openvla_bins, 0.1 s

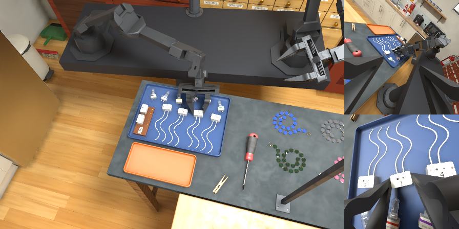R 101 -12 992, 4 90 43, -98 -6 20, 34. L 360 -145 838, -90 31 32, -26 -95 17, 66. Camera 1746, -7 -48 -87

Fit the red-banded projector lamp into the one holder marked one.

128 128 128 128 128 127 95 127 129 129 128 131 130 216
